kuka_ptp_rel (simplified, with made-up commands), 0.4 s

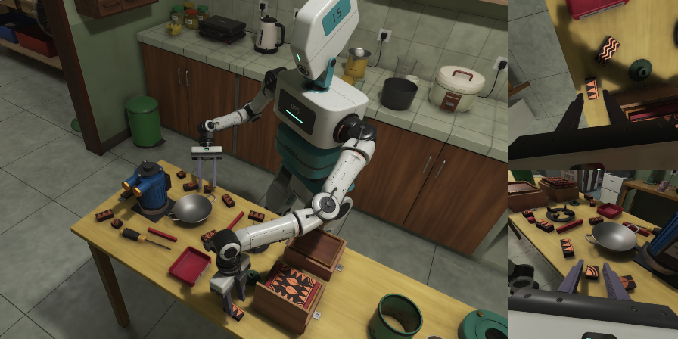R joints -5 35 -5 113 -104 64 -52, 429 -156 36, 36 73 -58, 89 -45 0, 47. L joints 72 28 -62 42 -123 95 -58, 606 373 58, -6 15 -99, -93 -38 0, 47. Torso joints 357. Base. Camera 912 826 1056, -45 -62 -65, -84 54 7

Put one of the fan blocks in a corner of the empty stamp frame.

R: PTP_REL {A1 -0.27, A2 -0.37, A3 -0.37, A4 -0.88, A5 -0.03, A6 -0.60, A7 -1.08}
R: GRIP(7.3)
